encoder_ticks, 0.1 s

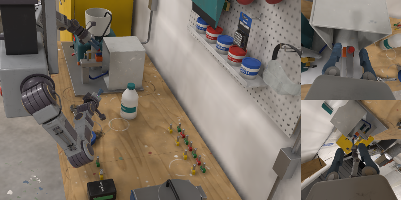R joints 29 18 100 106 -10 22 153, 317 144 220, 47 87 -17, -53 12 -84, 36. L joints 145 69 -30 67 -32 -29 116, 401 594 259, 75 -14 -65, -18 -98 0, 44. Torso joints 682. Camera 16 -1242 1176, 32 76 -56, 94 -31 11
2377,2251,3182,3258,1933,2293,3784,36,3697,2831,1707,2815,1688,1716,3373,44,682

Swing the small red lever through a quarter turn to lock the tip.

2376,2250,3181,3258,1932,2293,3783,36,3853,2752,1469,2874,1570,1711,3447,44,682
